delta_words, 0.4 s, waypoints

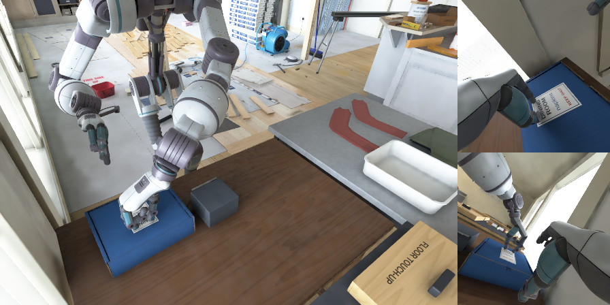R -385 567 688, 30 72 -63, 30 -70 -65, 85, tips 21 -13 152, 22 129 153, 9 54 93. L -227 639 499, -2 100 0, 79 1 61, 13, tips 25 -35 154, 23 -82 156, 9 -54 93. Base. Camera 736, 2 61 79, 100 -3 0

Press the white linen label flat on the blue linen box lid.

R down 1 near 2 tipaway 0 open 1t501500501i500501500m500500500 L right 4 down 6 near 2 tipaway 0 open 1t492501499i499502499m500500501 B500500500
